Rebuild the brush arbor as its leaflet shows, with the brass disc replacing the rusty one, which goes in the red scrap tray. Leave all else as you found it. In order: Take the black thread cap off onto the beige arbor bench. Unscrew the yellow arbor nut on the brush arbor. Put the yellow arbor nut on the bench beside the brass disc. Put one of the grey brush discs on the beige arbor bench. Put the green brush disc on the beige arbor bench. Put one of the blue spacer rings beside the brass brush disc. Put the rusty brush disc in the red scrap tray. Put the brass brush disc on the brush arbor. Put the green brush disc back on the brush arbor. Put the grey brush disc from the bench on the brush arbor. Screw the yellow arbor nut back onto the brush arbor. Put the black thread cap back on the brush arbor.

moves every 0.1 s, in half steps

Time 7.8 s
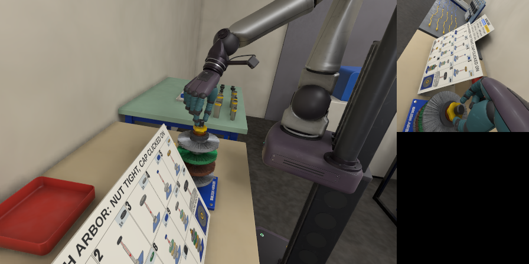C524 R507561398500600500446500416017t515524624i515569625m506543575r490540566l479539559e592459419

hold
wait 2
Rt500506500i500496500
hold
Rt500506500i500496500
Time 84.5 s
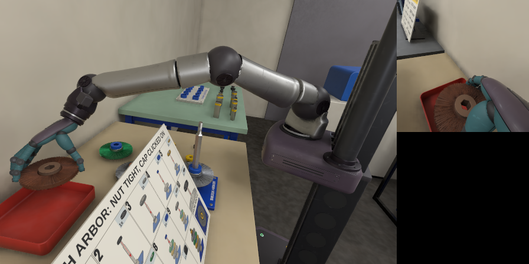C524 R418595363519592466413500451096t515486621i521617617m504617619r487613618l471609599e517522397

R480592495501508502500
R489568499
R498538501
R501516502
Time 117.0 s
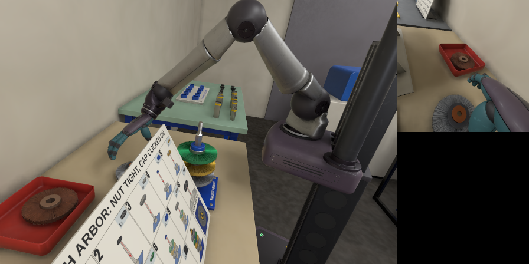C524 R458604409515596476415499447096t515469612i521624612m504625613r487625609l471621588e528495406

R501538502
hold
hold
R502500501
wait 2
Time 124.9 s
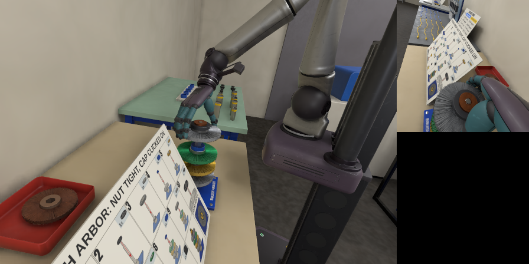C524 R508571398521595478430499428096t515487621i521618616m504617619r487613618l472610598e575463411

R502540501
R502532501i499488505r501495502
R502520501
hold
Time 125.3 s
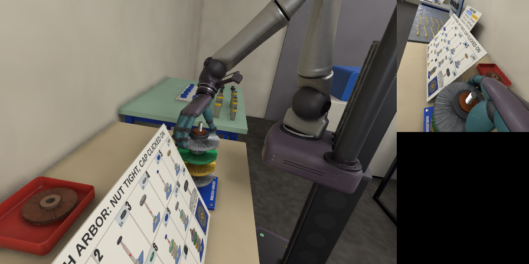C524 R508577398521595478430499428096t515487621i521618616m504617619r487613618l472610598e569465409

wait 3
R502498501t500512503i500494503m500495502r501497501
Rt499500500i500500501m500500501r500500501
Rt499498499i500502498m500502498r500502499l500502498
R502494501t501496498i500504496m500504496r500504497l500504497
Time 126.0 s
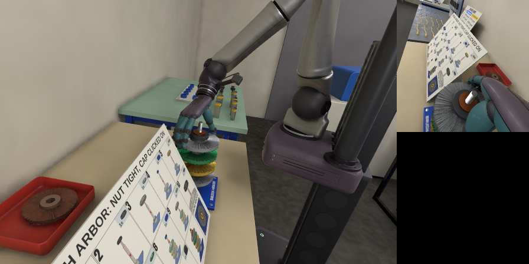C524 R508578398520595478430499428096t515485620i521619616m503619619r487615618l472610598e569465409

R502478501t505490495i500507494m500507494r500512491l500510490
R502458501t501486493i500507495m500506495r500509493l499510491
R504434501t499489494i500501499m500503498r500506495l499506495
R504414501t497494496l499504496
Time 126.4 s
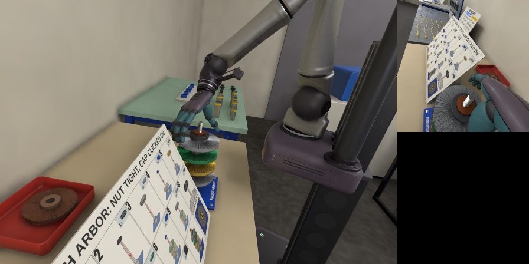C524 R508573398520595478430499428096t517472614i521626611m503625613r487624610l471619590e573463411

R504402501
R502398501t499499499
R501412502
R502430501
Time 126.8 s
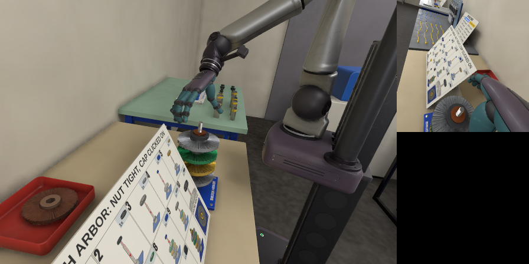C524 R509558398520596478430499428096t515470612i521624612m503625613r487625610l471621588e586460419

R502458501
R502478499
hold
hold
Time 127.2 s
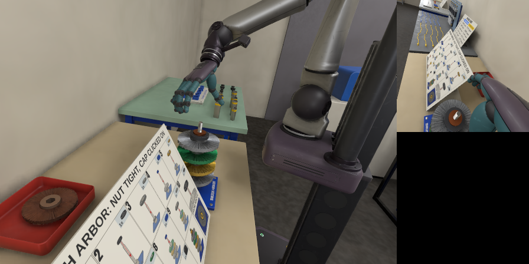C524 R508553398521595478430499428096t515470612i521624612m503625613r487625610l471621588e589459421

R502498501
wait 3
R503498503
hold
hold
Ri500499501m501498501
R502500501t500504503i498495505m500485503r500491504l500498502
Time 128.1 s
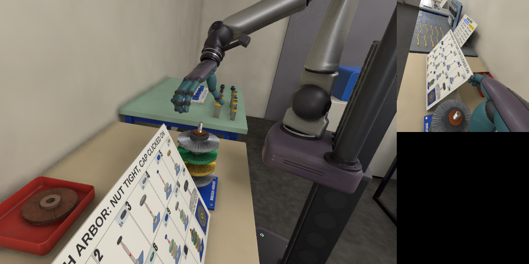C524 R509552399521595478430499428096t515470612i521623612m504624614r487624610l471621588e589459421

Rt502509507i496489509m501444497r500460506l501482513
Rt501514509i495485510m501429476r501424483l505441513
Rt500514508i496486507m502439460r502428459l508423486
Rt501510505i498491504m501472468r499458455l507440458
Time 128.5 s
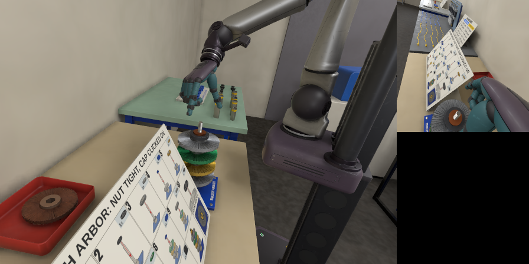C524 R509552399521595478430499428079t516484622i516608623m505548586r488544586l477550593e589459421

Rt499505502r500488471l503475459
Rt499502501m501498493l501497482
Rr501500495
R502492508501498502500t499512502i499488502l501500497
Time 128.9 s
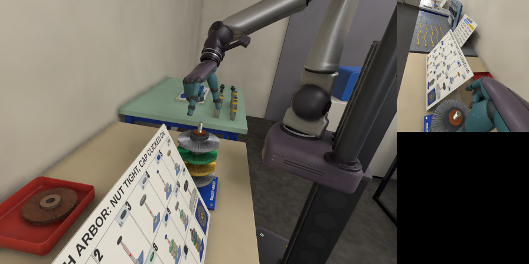C524 R509552399521595478430499428072t515488623i515605624m506544575r490540567l479539563e589459421

R500484521502496501500
R496486545504492505500t500515501i500487501
R494500573504490507500t500511500i500489500l500500499e474504481
R490526595507486509500t500509500i500490500e445510468
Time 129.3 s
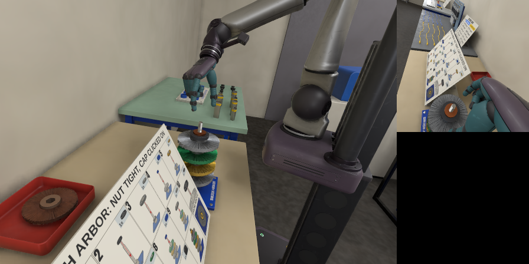C524 R508551406519596481433498425046t515505625i515588626m506544575r490540566l479539560e589459421

R489550607507484510500t500511500i500489500e416516460
R488572610508482512500t500504500i500498500m500500499
R489588607508480512500t501514499i501488499m500500497r500500498l500501498
R491600598508480512500t500502500i500498500m499500500r499500500l501500500
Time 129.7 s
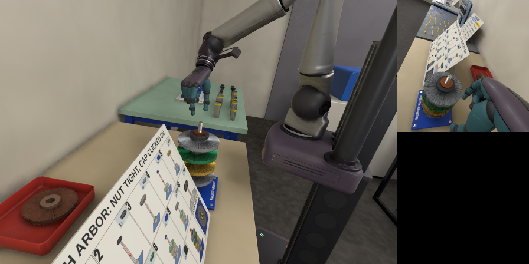C524 R505563423514598487441498419030t515516625i515577625m506544573r490540565l478539559e574462415

R492608590510480512500t500502500i500498500m500500501r500500501
R494616579510482512500r500500501l500500501e374556505
R495622570510482514500e379562512
R498628559508480514500e385568519
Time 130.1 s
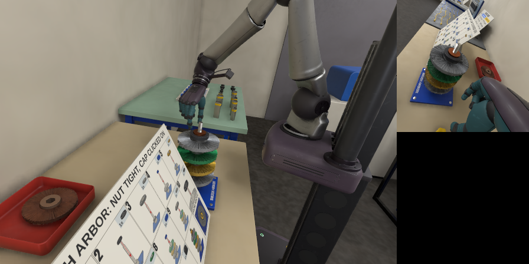C524 R504581435509599493450498413031t515515625i515578626m506544574r490540566l478539560e554470415

R499630548508480514500e391570527
R502628537508482512500e402572528
R503620524508484512500e416568526
R503604516507486510500e433560521
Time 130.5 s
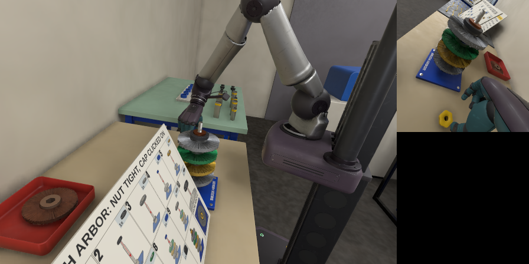C524 R503601441503600498459499409031t515515625i515578626m506544574r490540566l478539560e537482419

R502580508507488509500e451548516
R503552503e467532509
R502528501
hold
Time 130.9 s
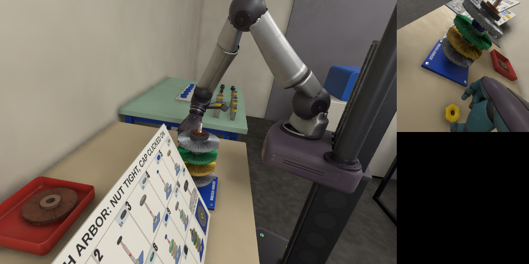C524 R503610442500600500463500407031t515515625i515578626m506544574r490540566l478539560e531488422

hold
hold
hold
R502518499
R504536499
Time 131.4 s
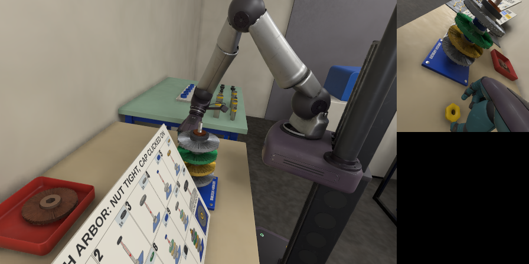C524 R503612442500600500463500407031t515515625i515578626m506544574r490540566l478539560e530489422

R504548499
R504548501
R502532501
hold
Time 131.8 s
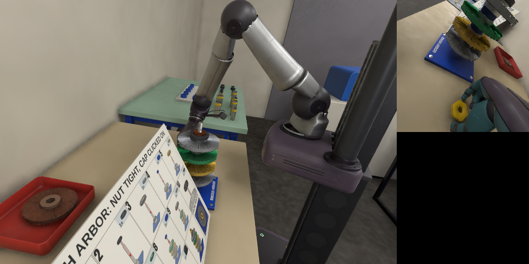C524 R503619442500600500463500407031t515515625i515578626m506544574r490540566l478539560e526493424

hold
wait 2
Rt500506500i500494500
hold
Rt500506500i500494500
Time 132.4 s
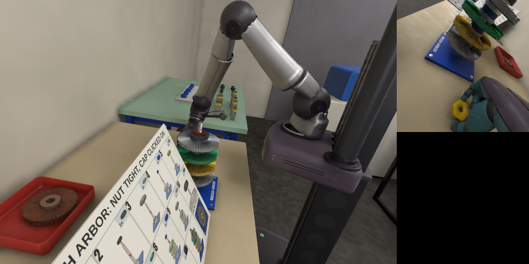C524 R503619442500600500463500407025t515519625i515574626m506544574r490540566l478539560e526494424

Rt500505500i500494500
Rt500505500i500494500
Rt500501499i500498499
Rt500508498i501491498m500500498r500500499l501500499
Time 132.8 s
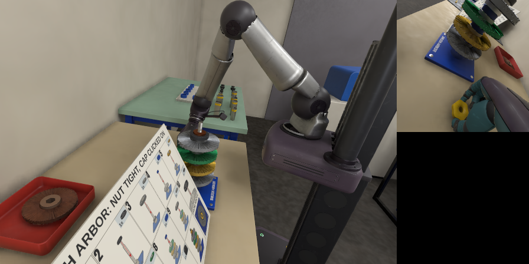C524 R503619442500600500463500407022t515521625i515571626m506544574r490540566l478539560e526494424

Rt501516496i502484496m500500497r500500497l501500497
Rt502521495i503480495
Rm500500497r500500497
Rt502521495i502481495m500500497r500500497l501500498
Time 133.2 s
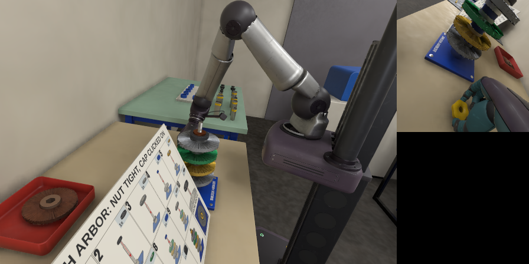C524 R503619442500600500463500407019t515522624i516569625m506544571r490540563l479539557e526494424

Rm500500497l501501498
Rm500500497r500500497l500500498
Ri503480494m500500497r500500497l500500498
hold
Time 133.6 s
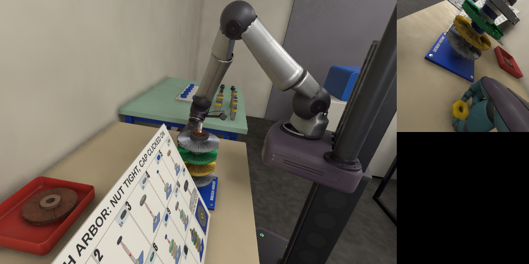C524 R503619442500600500463500407019t515523624i515569625m507544567r490540559l479540554e526494424

Rm500500497r500501497l500501498
hold
R502494499
R502488499m500501498r500501499l500501499
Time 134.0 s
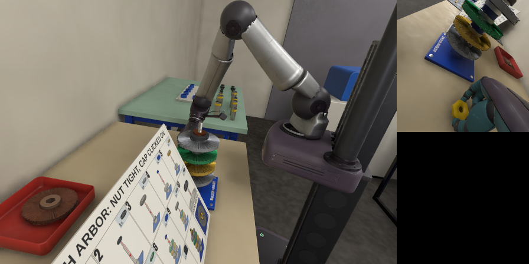C524 R503619442500600500463500407019t515523624i515569625m507544564r490541557l478541552e526494424

R502480501e510490491
R502472501e513484488
R502454501500492500500r499501499l500501499e523474485
R501434498500484500500e533462484
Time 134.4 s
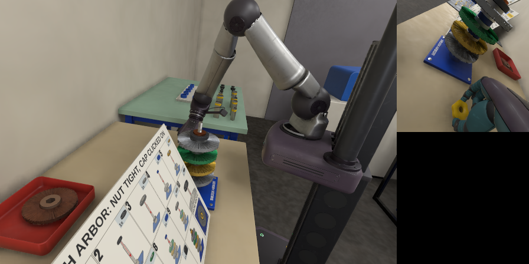C524 R503614442500600500465500406020t515523624i515569625m507545563r490542556l478542551e528492423

R503410495500472500500e546450480
R504390491500464500500e558442477
R504376486500456500500e566440475
R505370480500452500500e570440476
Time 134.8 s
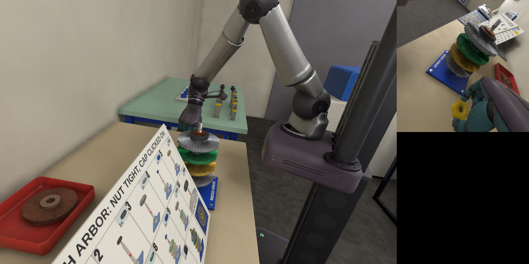C524 R503597440500600500484500401020t515523624i515569625m507545563r490542556l478542551e536483419

R505370474500452500500e572444475
R507372467500452500500e573448479
R508376456499452498500e573454479
R507378446499452498500e572458481
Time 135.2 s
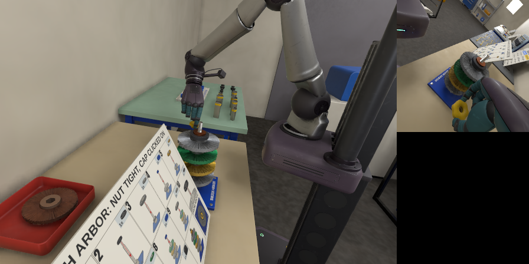C524 R504577434499600500511500401020t515523624i515569625m507545563r490542556l478542551e548474415

R508384435499452498500e570462482
R509390424500452500500t503521494r500501500e568466484
R512402413500452500500e562472484
R514414402500452500500
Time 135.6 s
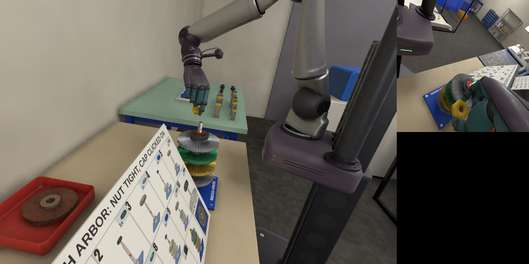C524 R505560422500600500536500407019t515523624i515569625m507545563r490543556l478542551e560468413

R515430392499452498500
R515448387499452498500
R513472392499456498500
R511494407500464500500
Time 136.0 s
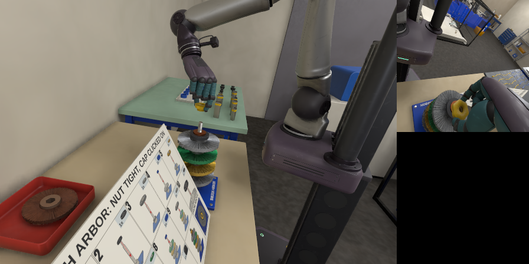C524 R506552405500600500559500419019t515523624i515569625m507545563r490543556l478542551e566466410

R510514435500472500500
R507526460498480501500
R505522480
hold
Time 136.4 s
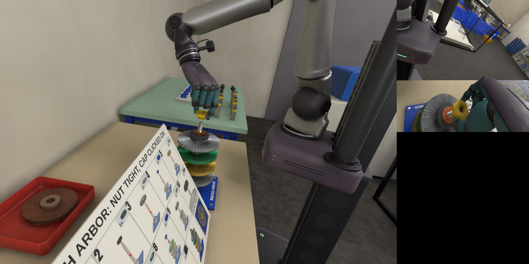C524 R507556398500600500567500426019t515523624i515569625m507545563r490543556l478542551e565467407

hold
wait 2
R502504501e497504490
R502510501
R502512501
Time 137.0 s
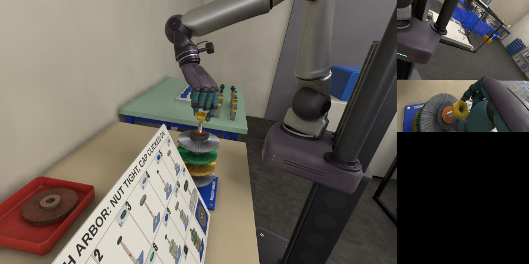C524 R507557398500600500567500426019t515523624i515569625m507545563r490543556l478542551e564467406

R502512501
R502510501
R502510501
hold
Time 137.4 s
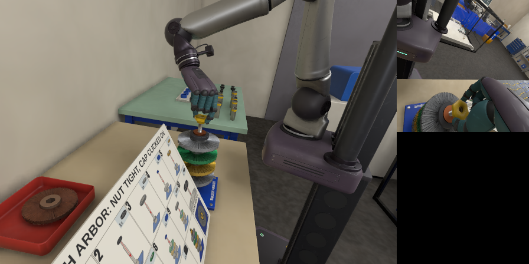C524 R507559398500600500567500426019t515523624i515569625m507545563r490543556l478542551e563468406

hold
hold
hold
R504510501
R504520501
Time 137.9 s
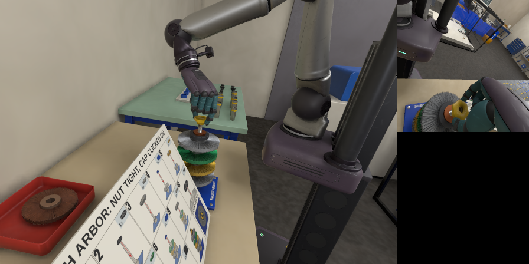C524 R507559398500600500567500426019t515523624i515569625m507545563r490543556l478542551e563468406

R504528499
R502528499
hold
hold
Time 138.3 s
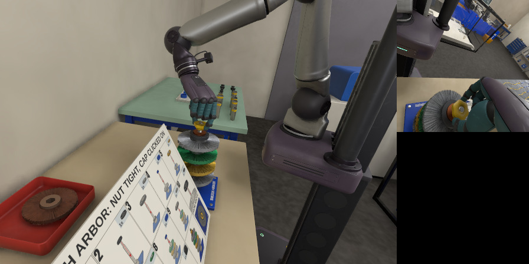C524 R507564398500600500567500426020t515523624i515569625m507545563r490543556l478542551e561469405

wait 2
Rt501510498i501490498
Rt500501500i500500501
Rt500498500i500502500
R501500502t500496500i500504500
R496502509t500494500i500507499m500499503r500499502l500499501
R488504516t500494500i500507500m500500506r500500504l501498505
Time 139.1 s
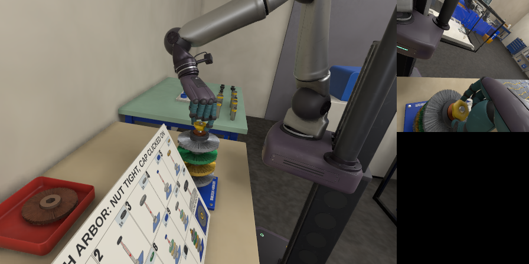C524 R507564398500600500567500426026t515518624i515574625m507545563r490543556l478542551e560469405

R470504511t500497500i500504500m500500506r500499504l500499503
R453502503m500500506r500498506l501498505
R445500510t500501500m500499505r500498505l500500503
R448500529i500495500m500499504r500499504e455526494
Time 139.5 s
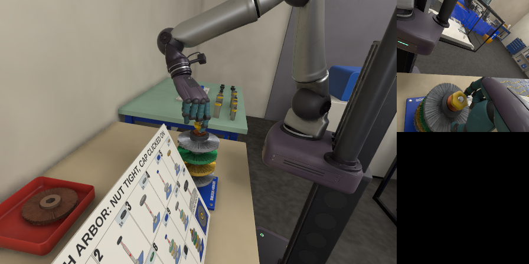C524 R501565399500600500567499426034t515515624i515583626m507544571r490540563l478540557e555472404

R471500552i500493500m500500503r500500502l500500502e470516503
R498498565i501491500r500500502
R532498561i503489500
R559500546l501500501
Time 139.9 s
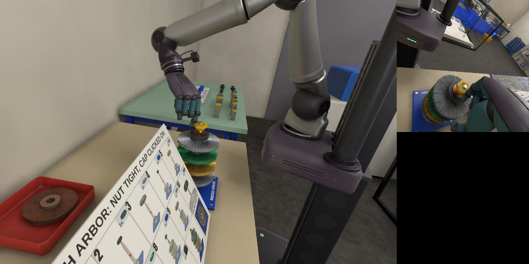C524 R497565407500600499567499425027t515516624i514572625m507544574r490540566l478540558e552473406

R569502507i502502500
R559502475i501505500l501499501
R534502451i500506500
R506500440i499509501e511500480
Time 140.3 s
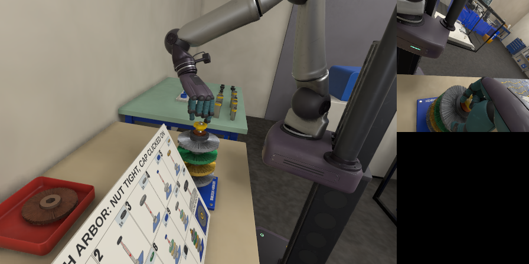C524 R506565406500600499567499426027t515516624i517571625m507544574r490540566l479539560e558469407

R474500445i499509501
R449500459i498507501
R439500491i498499500
R446500524i498495500
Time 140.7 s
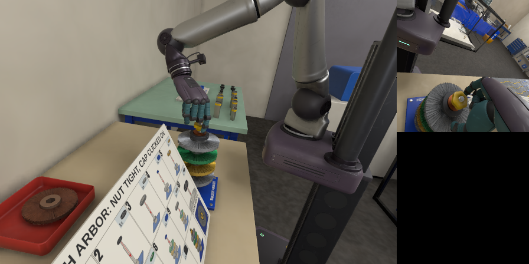C524 R501565399500600500568500426034t515516624i516585626m507544574r490540566l479539560e555472404

R473498549i498493499
R499498563i499490499
R532498560i502488500e512490513
R560500551i503487500
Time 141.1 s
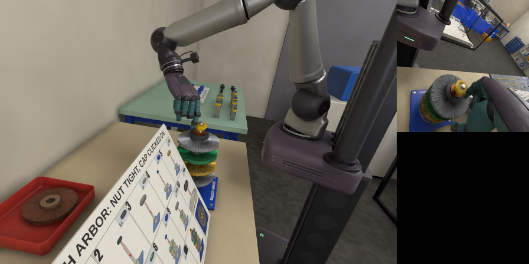C524 R496565405500600499566500425029t515516624i514576625m507544574r490540566l479539560e552473406

R576502520i502496500
R562502478i501503500
R531502449i500504500
R503500439i500506501
